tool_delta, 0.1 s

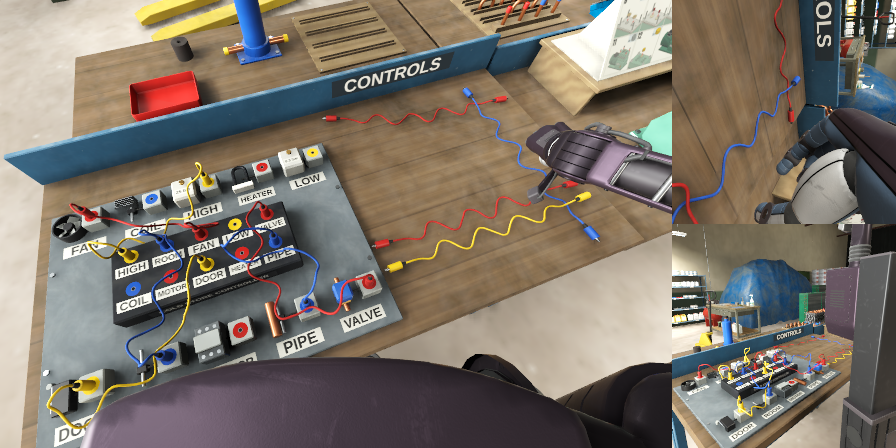R 425 483 403, 66 73 17, -34 8 94, 16, tips 13 19 105, 13 59 105, 6 36 63, -8 34 56, -18 33 50. Base. Head 0 62. Camera 609, 0 88 47, 100 0 0

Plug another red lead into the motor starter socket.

R485493557500488508501t500500500i500500501m500500500r500500500l500500499 B500500500 E501500
